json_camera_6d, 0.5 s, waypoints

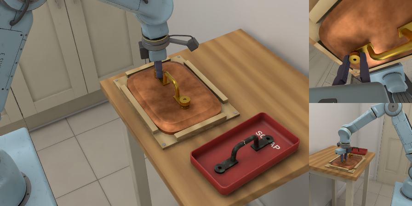R 12 -82 1076, 8 74 67, 14 66 -74, 24. Camera 709, -8 -74 -67
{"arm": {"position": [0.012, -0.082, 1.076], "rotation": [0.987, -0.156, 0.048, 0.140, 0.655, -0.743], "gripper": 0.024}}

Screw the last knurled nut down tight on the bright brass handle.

{"arm": {"position": [0.002, -0.083, 1.081], "rotation": [0.694, 0.437, -0.572, -0.715, 0.512, -0.476], "gripper": 0.015}}
